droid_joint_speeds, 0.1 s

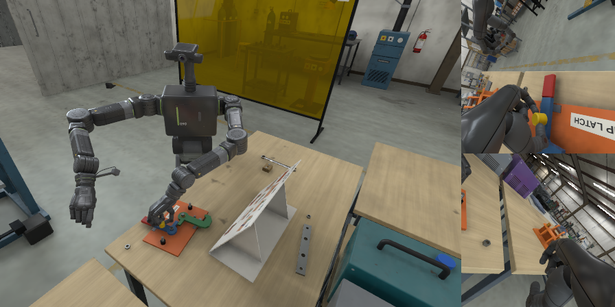R joints 92 58 -98 84 59 -29 25, 657 -344 95, 37 -7 -93, 89 31 34, 21, tips 16 22 107, 17 72 108, 6 44 74, -10 40 66, -21 39 60. L joints 88 3 -95 56 89 -42 -28, 618 -102 27, 30 8 -95, -25 97 0, 9, tips 17 -30 107, 18 -63 109, 6 -45 63, -10 -43 56, -22 -42 51. Torso joints 276. Base. Camera 1277 63 818, -82 11 -56, 10 99 6

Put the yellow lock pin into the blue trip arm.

[0.01, 0.01, 0.01, 0.02, 0.00, -0.01, 0.00, 0.79, 0.000, 0.000, 0.000, 0.000, 0.000, 0.000, 0.000, 0.000, 0.000, 0.000, 0.000, 0.000, 0.000, 0.000, 0.000, 0.27, 0.15, -0.21, 0.32, 0.12, 0.07, 0.27, 0.88, 0.000, 0.014, 0.004, -0.001, -0.010, -0.003, 0.000, 0.000, 0.000, 0.000, 0.000, 0.000, 0.000, 0.000, 0.000, -0.003, 0.000, 0.000, 0.00]
